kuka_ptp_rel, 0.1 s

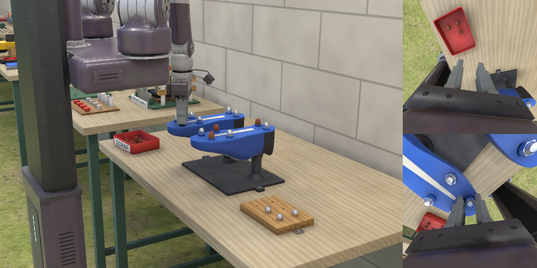R joints -49 34 49 85 1 13 -97, 286 69 191, -1 0 -100, -59 -81 1, 25. L joints 35 2 82 74 0 22 -149, 310 362 233, 0 0 -100, 91 -42 0, 30. Torso joints 930. Base. Camera -439 -1363 641, 46 84 -30, 87 -49 -1

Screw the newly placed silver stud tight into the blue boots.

R: PTP_REL {A1 0.07, A2 0.01, A3 0.07, A4 -0.20, A5 -0.30, A6 0.16, A7 -11.99}
